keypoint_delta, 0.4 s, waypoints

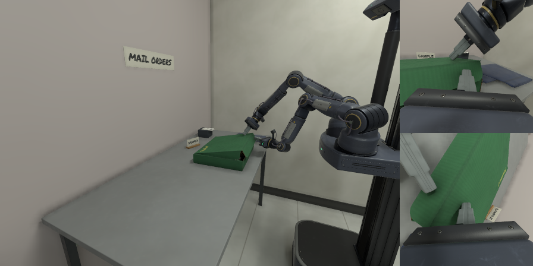R 333 384 1353, -63 74 -23, -70 -67 -25, 0. L 409 411 1313, -56 -2 83, 83 1 56, 0. Base. Camera 520, -1 27 96, 100 2 0

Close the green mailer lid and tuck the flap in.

R501505500 L495508503503498502496497497 B500500500
